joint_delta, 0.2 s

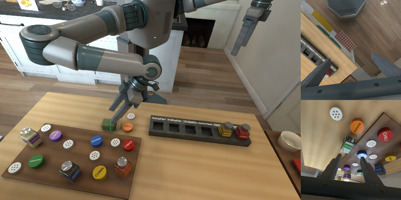R joints 104 82 -114 128 -101 115 -10, 330 -568 111, -34 -47 -82, 82 -57 -1, 59. L joints 112 12 -90 86 -69 96 -105, 586 -17 318, 0 0 -100, 0 100 0, 128. Torso joints 619. Base. Camera 703 -800 593, -45 58 -68, 75 65 5

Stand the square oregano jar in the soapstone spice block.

R567460385451561507610500 L500500497502501497500500 T501 B500500500
